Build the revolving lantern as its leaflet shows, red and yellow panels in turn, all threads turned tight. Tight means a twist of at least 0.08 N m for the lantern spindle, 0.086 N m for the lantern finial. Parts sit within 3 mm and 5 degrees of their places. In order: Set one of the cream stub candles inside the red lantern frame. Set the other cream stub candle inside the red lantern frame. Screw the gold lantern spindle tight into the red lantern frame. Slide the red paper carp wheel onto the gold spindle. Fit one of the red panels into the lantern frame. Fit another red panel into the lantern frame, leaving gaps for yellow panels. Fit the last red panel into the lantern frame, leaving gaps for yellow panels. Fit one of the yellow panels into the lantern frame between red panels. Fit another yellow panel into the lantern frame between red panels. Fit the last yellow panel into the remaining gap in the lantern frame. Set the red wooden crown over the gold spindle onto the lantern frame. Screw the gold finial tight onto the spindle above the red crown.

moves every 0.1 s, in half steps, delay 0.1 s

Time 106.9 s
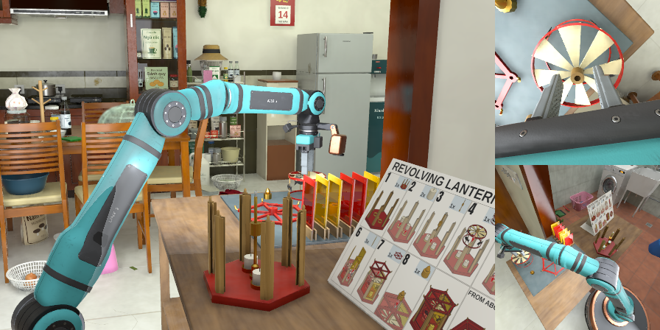C511 R552597686500600500544500590042

R499498498
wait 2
R499498498500498500460
R499496498500498500460
R499496498500500500466
hold
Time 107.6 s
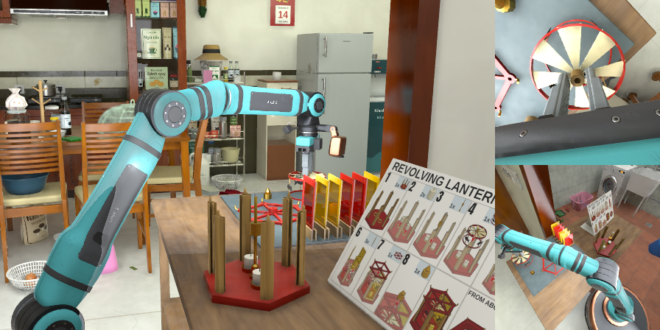C511 R553598686500600500543500590017

hold
hold
R498478496
R497446495
R496406482
R491374462
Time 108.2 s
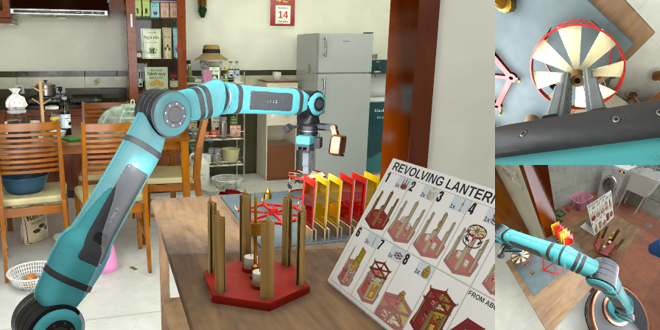C511 R552594686500600500544500590017

R482362435
R473368407
R465386381
R462408361
R459426347
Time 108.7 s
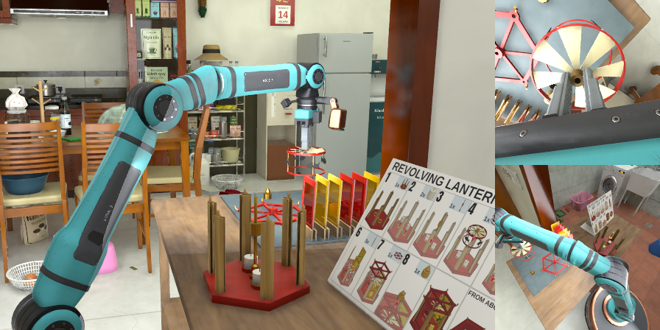C511 R549571671500600500544499590017

R456440339
R454446336
R454450336
R454450336
R456452335
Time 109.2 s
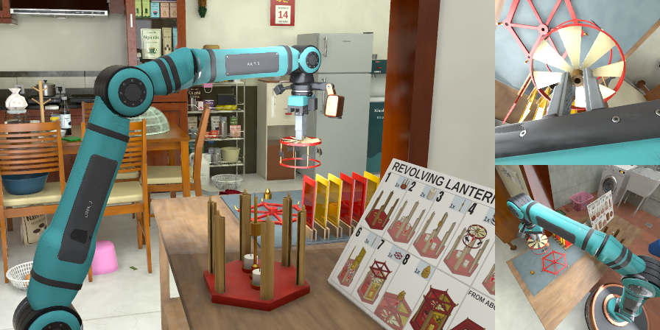C511 R540560641500600501544499590017

R456452335
R454452336
R454452336
R453452334
R454452336
